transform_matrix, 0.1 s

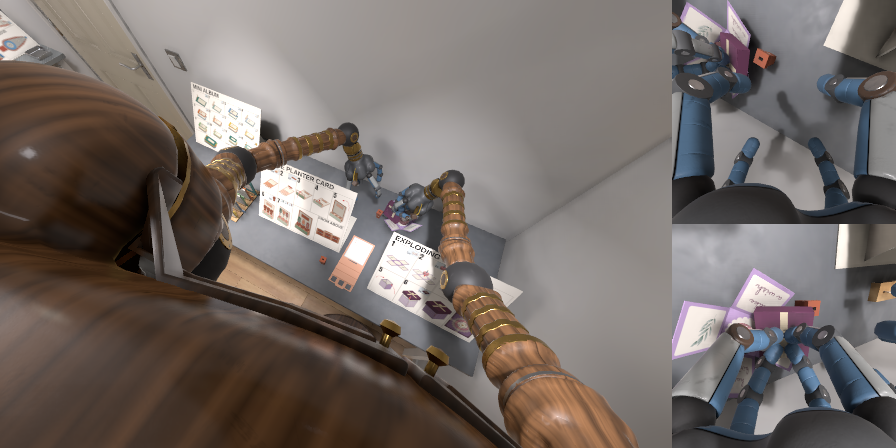R 713 83 72, -13 45 -88, 72 66 23, 10, tips 0 -15 179, 14 0 179, 0 15 179, -15 0 179. L 715 245 119, 3 -37 -93, -92 34 -17, 116, tips 0 68 179, 68 0 179, 0 -68 179, -67 0 179. Camera 94 35 1026, 39 23 -89, 51 -86 0
right matrix: -0.686 0.715 -0.132 0.713 0.601 0.660 0.450 0.083 0.409 0.229 -0.883 0.072; gripper: 0.010; thumb: 0.000 -0.015 0.179; index: 0.014 0.000 0.179; middle: 0.000 0.015 0.179; ring: -0.015 0.000 0.179
left matrix: -0.382 -0.924 0.031 0.715 -0.862 0.343 -0.373 0.245 0.334 -0.170 -0.927 0.119; gripper: 0.116; thumb: 0.000 0.068 0.179; index: 0.068 0.000 0.179; middle: 0.000 -0.068 0.179; ring: -0.067 0.000 0.179

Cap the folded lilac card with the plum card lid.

right matrix: -0.687 0.714 -0.133 0.713 0.600 0.661 0.451 0.083 0.410 0.229 -0.883 0.088; gripper: 0.000; thumb: 0.000 -0.008 0.175; index: 0.003 0.000 0.172; middle: 0.000 0.003 0.172; ring: -0.003 0.000 0.172
left matrix: -0.382 -0.924 0.032 0.715 -0.862 0.344 -0.373 0.245 0.334 -0.170 -0.927 0.119; ring: -0.068 0.001 0.179
